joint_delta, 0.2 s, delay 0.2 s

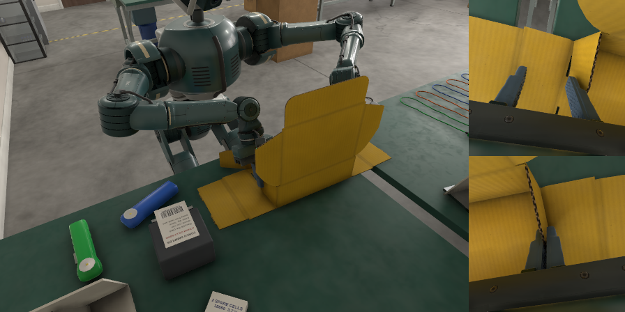R joints 99 31 -103 110 -110 78 -92, 488 -96 836, 40 -4 -92, -10 -100 0, 3. L joints 103 45 -106 101 83 -67 52, 537 188 846, 34 -7 -94, -12 -99 3, 56. Torso joints 265. Base. Camera 969 -480 1441, -65 41 -64, 56 83 -5

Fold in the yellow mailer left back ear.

R495500498499503496497497 L497367500422503487553474 B500500500
